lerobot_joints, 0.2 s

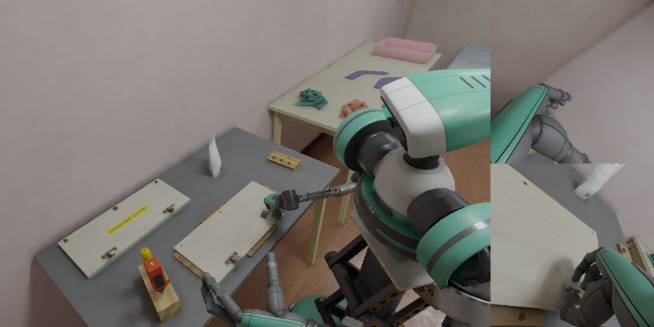R joints -27 13 -1 129 -31 -97 71, 258 -357 25, -13 -11 -99, 32 -95 6, 9, tips 18 30 106, 18 63 108, 6 44 74, -10 40 66, -21 39 59. L joints 25 26 13 121 79 -61 69, 488 173 507, 14 -99 8, -99 -14 1, 96, tips 15 12 123, 21 -106 124, 4 -106 125, -13 -107 122, -28 -104 102. Torso joints 333. Base. Camera 530 468 970, -15 -77 -61, -98 21 -3
{"right_j1.pos": -26.8, "right_j2.pos": 12.8, "right_j3.pos": -0.5, "right_j4.pos": 128.9, "right_j5.pos": -30.7, "right_j6.pos": -96.8, "right_j7.pos": 71.3, "right_grip.pos": 9, "right_thumb_x.pos": 17.6, "right_thumb_y.pos": 30.0, "right_thumb_z.pos": 106.4, "right_index_x.pos": 17.8, "right_index_y.pos": 63.2, "right_index_z.pos": 107.8, "right_middle_x.pos": 6.4, "right_middle_y.pos": 43.7, "right_middle_z.pos": 74.0, "right_ring_x.pos": -9.7, "right_ring_y.pos": 40.1, "right_ring_z.pos": 65.7, "right_little_x.pos": -21.2, "right_little_y.pos": 38.8, "right_little_z.pos": 59.2, "left_j1.pos": 24.7, "left_j2.pos": 25.6, "left_j3.pos": 12.6, "left_j4.pos": 120.9, "left_j5.pos": 79.1, "left_j6.pos": -60.9, "left_j7.pos": 68.7, "left_grip.pos": 100, "left_thumb_x.pos": 15.0, "left_thumb_y.pos": 12.0, "left_thumb_z.pos": 123.1, "left_index_x.pos": 21.1, "left_index_y.pos": -105.6, "left_index_z.pos": 124.2, "left_middle_x.pos": 4.0, "left_middle_y.pos": -106.2, "left_middle_z.pos": 125.3, "left_ring_x.pos": -12.6, "left_ring_y.pos": -106.9, "left_ring_z.pos": 121.5, "left_little_x.pos": -28.1, "left_little_y.pos": -104.4, "left_little_z.pos": 102.2, "t1.pos": 332.8, "forward.pos": 0.0, "left.pos": 0.0, "turn_left.pos": 0.0}

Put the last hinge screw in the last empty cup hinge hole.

{"right_j1.pos": -27.0, "right_j2.pos": 13.1, "right_j3.pos": 0.6, "right_j4.pos": 131.6, "right_j5.pos": -30.0, "right_j6.pos": -98.8, "right_j7.pos": 69.5, "right_grip.pos": 9, "right_thumb_x.pos": 17.6, "right_thumb_y.pos": 30.1, "right_thumb_z.pos": 106.4, "right_index_x.pos": 17.7, "right_index_y.pos": 63.2, "right_index_z.pos": 107.7, "right_middle_x.pos": 6.3, "right_middle_y.pos": 43.7, "right_middle_z.pos": 74.2, "right_ring_x.pos": -9.7, "right_ring_y.pos": 40.1, "right_ring_z.pos": 65.8, "right_little_x.pos": -20.9, "right_little_y.pos": 38.9, "right_little_z.pos": 58.7, "left_j1.pos": 24.7, "left_j2.pos": 25.6, "left_j3.pos": 12.6, "left_j4.pos": 120.9, "left_j5.pos": 79.1, "left_j6.pos": -60.9, "left_j7.pos": 68.7, "left_grip.pos": 100, "left_thumb_x.pos": 15.0, "left_thumb_y.pos": 11.9, "left_thumb_z.pos": 123.1, "left_index_x.pos": 21.1, "left_index_y.pos": -105.6, "left_index_z.pos": 124.2, "left_middle_x.pos": 4.0, "left_middle_y.pos": -106.2, "left_middle_z.pos": 125.3, "left_ring_x.pos": -12.6, "left_ring_y.pos": -106.9, "left_ring_z.pos": 121.5, "left_little_x.pos": -28.1, "left_little_y.pos": -104.4, "left_little_z.pos": 102.2, "t1.pos": 332.8, "forward.pos": 0.1, "left.pos": 0.1, "turn_left.pos": 0.0}
